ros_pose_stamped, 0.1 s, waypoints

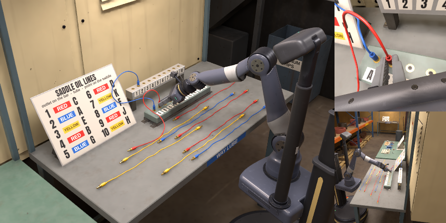R 610 270 937, 58 51 -64, 66 -75 0, 10. Base. Camera -729 1206 1937, 68 -49 -54, -59 -81 0
pose: {position: {x: 0.6098, y: 0.2701, z: 0.9374}, orientation: {x: -0.847, y: -0.318, z: -0.398, w: 0.152}}
gripper: {position: 0.0105}
base: {forward: 0.0000, left: 0.0000, turn_left: 0.000}

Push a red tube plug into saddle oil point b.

pose: {position: {x: 0.6098, y: 0.2712, z: 0.9117}, orientation: {x: -0.857, y: -0.321, z: -0.376, w: 0.144}}
gripper: {position: 0.0000}
base: {forward: 0.0005, left: 0.0010, turn_left: 0.000}
